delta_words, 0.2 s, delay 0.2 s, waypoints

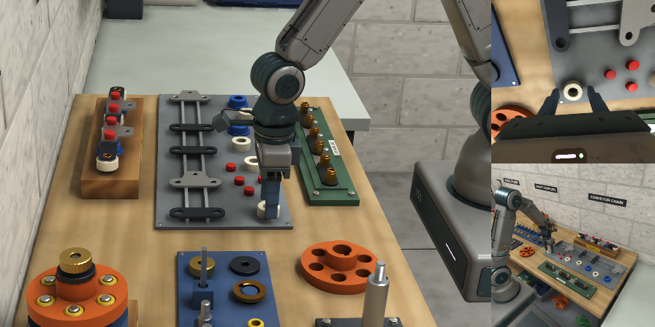R 72 673 1213, 0 100 0, -8 0 100, 54. Base. Camera 698, 2 44 90, 100 -5 0

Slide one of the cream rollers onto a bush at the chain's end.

R down 5 cw 1 B500500500
